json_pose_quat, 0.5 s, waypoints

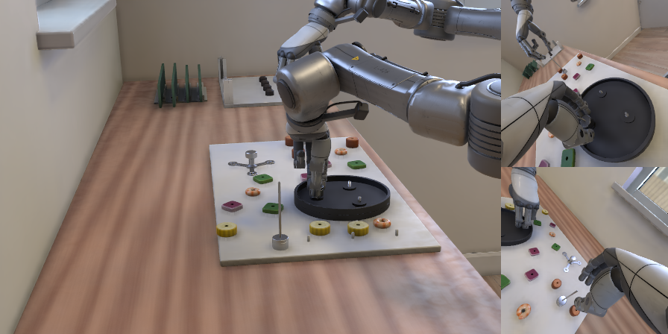R 608 -360 142, 0 0 -100, 92 39 0, 32, tips 15 27 134, 26 75 135, 7 75 135, -11 44 72. L 631 -39 45, 1 2 -100, 17 98 2, 28, tips 15 -28 134, 26 -72 136, 7 -72 136, -11 -44 66. Base. Camera 824 1086 473, -7 -94 -32, -100 8 -3
{"right": {"position": [0.608, -0.360, 0.142], "rotation": [0.001, -0.554, -0.833, 0.002], "gripper": 0.032, "thumb": [0.015, 0.027, 0.134], "index": [0.026, 0.075, 0.135], "middle": [0.007, 0.075, 0.135], "ring": [-0.011, 0.044, 0.072]}, "left": {"position": [0.631, -0.039, 0.045], "rotation": [0.003, 0.087, 0.996, 0.009], "gripper": 0.028, "thumb": [0.015, -0.028, 0.134], "index": [0.026, -0.072, 0.136], "middle": [0.007, -0.072, 0.136], "ring": [-0.011, -0.044, 0.066]}, "base": [0.000, 0.000, 0.000]}

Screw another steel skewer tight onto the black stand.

{"right": {"position": [0.608, -0.359, 0.142], "rotation": [0.000, -0.553, -0.833, 0.002], "thumb": [0.014, 0.025, 0.134]}, "left": {"position": [0.629, -0.041, 0.045], "rotation": [-0.004, -0.429, 0.903, 0.004], "thumb": [0.015, -0.029, 0.134], "index": [0.026, -0.073, 0.136], "ring": [-0.011, -0.044, 0.071]}, "base": [0.000, 0.001, 0.002]}
